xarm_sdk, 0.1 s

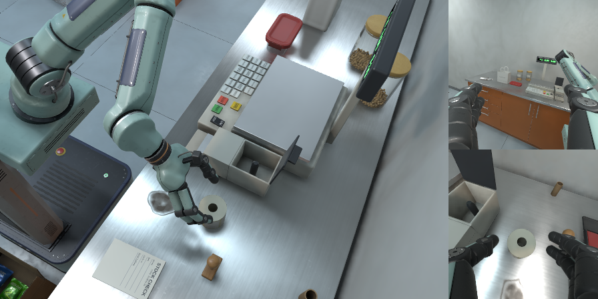R 1 -746 112, 9 -64 -77, -96 -25 10, 95, tips 0 -59 177, 15 58 178, -15 58 178. L 411 114 424, 31 -95 -9, -93 -32 18, 152, tips 0 92 177, 15 -91 178, -15 -91 178. Camera -334 -889 948, 49 17 -85, 45 -89 8
right.set_servo_cartesian([1.4, -745.8, 112.2, 172.8, -39.4, -70.9])
right.set_gripper_position(531)
right.move_thumb(0.0, -59.5, 176.8)
right.move_index(15.2, 58.3, 177.9)
right.move_middle(-15.2, 57.9, 178.2)
left.set_servo_cartesian([410.5, 113.9, 423.5, 116.0, -78.5, -7.6])
left.set_gripper_position(850)
left.move_thumb(0.0, 92.0, 176.6)
left.move_index(15.2, -90.6, 178.0)
left.move_middle(-15.2, -90.6, 178.0)

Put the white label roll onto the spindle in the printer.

right.set_servo_cartesian([1.2, -746.9, 109.7, 172.8, -39.4, -70.9])
right.set_gripper_position(533)
right.move_thumb(0.0, -59.8, 176.8)
right.move_index(15.2, 58.2, 177.8)
left.set_servo_cartesian([410.5, 114.0, 423.6, 116.0, -78.5, -7.6])
